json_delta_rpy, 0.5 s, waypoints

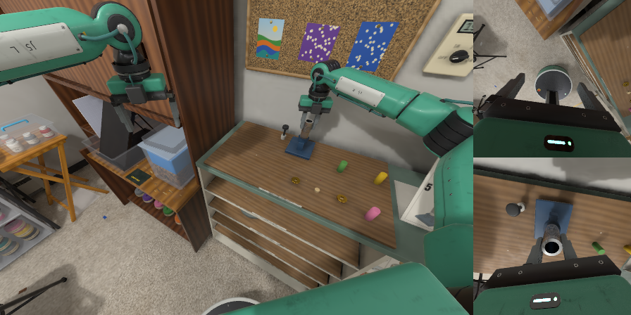R 675 -434 999, 0 -1 -100, -39 -92 1, 36. L 570 121 1139, 0 0 -100, 0 -100 0, 110. Base. Camera 137 -18 1381, 72 -15 -68, -20 -98 0

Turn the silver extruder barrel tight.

{"right": {"position": {"x": 0.2, "y": -1.0, "z": 0.5}, "rotation": {"roll": -0.3, "pitch": -0.5, "yaw": -62.0}, "grip": 0.27}, "left": {"position": {"x": 0.1, "y": 0.0, "z": -0.2}}, "base": {"forward": -0.1, "left": -0.1, "turn_left": 0.0}}
